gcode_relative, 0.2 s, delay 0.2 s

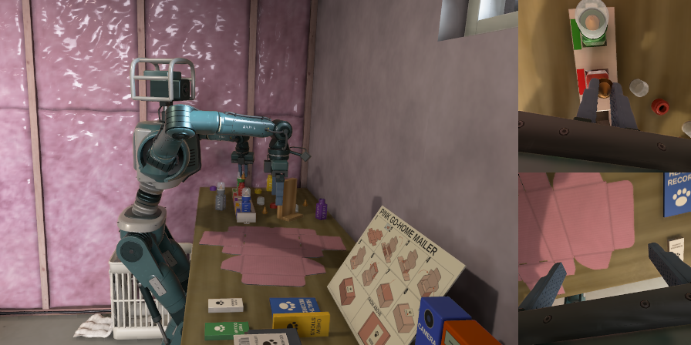R 433 -416 1081, 0 0 -100, 0 -100 0, 110. L 355 418 968, 7 26 -96, 97 -24 1, 17. Base. Camera 283 -1680 1424, 7 98 -21, 100 -6 4

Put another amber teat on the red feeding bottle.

T2 G91 G1 X-0.4 Y-0.3 Z-0.3 A-0.1 B0.0 C0.2 S13.7
